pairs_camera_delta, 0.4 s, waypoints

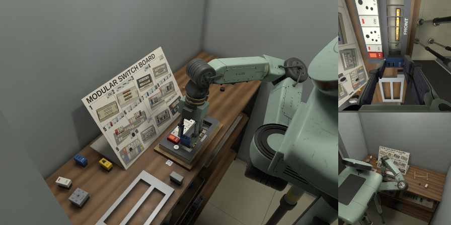R 65 82 863, -11 81 57, 82 40 -41, 44. Base. Camera 1566, 1 -73 -69

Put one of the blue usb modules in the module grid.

position x=+1 y=+2 z=+4 rotation rx=+0.4 ry=-0.1 rz=-0.1 grip=-11 | base forward=+0 left=+0 turn_left=+0.0
